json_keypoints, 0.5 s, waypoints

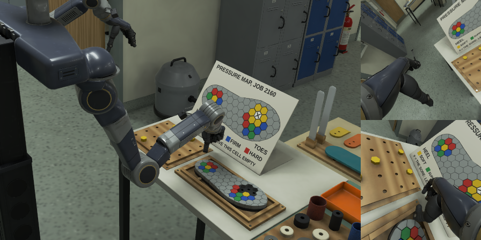R 554 -188 905, 0 0 -100, 78 62 0, 21, tips 17 22 106, 17 72 108, 6 43 74, -10 40 66, -22 40 59. L 473 250 1170, 0 0 -100, -100 0 0, 96, tips 15 12 123, 21 -106 124, 4 -106 125, -13 -107 122, -28 -104 102. Base. Camera -508 -1211 1846, 58 65 -49, 76 -64 6
{"right": {"points": [554.0, -187.8, 1024.7, 537.6, -201.0, 904.8, 569.7, -175.6, 904.7], "thumb": [16.8, 21.6, 106.2], "index": [16.6, 71.7, 107.8], "middle": [6.4, 43.4, 73.8], "ring": [-9.6, 39.9, 65.9], "little": [-21.7, 39.6, 59.4]}, "left": {"points": [473.1, 250.6, 1290.4, 414.8, 250.5, 1170.6, 530.8, 250.5, 1170.3], "thumb": [15.1, 12.0, 123.1], "index": [21.1, -105.7, 124.2], "middle": [4.0, -106.2, 125.3], "ring": [-12.5, -106.9, 121.5], "little": [-28.1, -104.4, 102.2]}, "base": [0.0, 0.0, 0.000]}

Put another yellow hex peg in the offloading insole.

{"right": {"points": [583.6, -88.3, 1009.5, 567.9, -102.7, 889.6, 599.0, -75.2, 889.4], "thumb": [16.7, 21.8, 106.7], "index": [16.2, 71.8, 107.6], "middle": [6.5, 43.2, 73.0], "ring": [-9.6, 39.8, 65.9], "little": [-21.3, 39.5, 58.8]}, "left": {"points": [473.1, 250.8, 1290.3, 414.9, 250.7, 1170.4, 530.9, 250.7, 1170.2]}, "base": [0.0, -0.1, 0.000]}
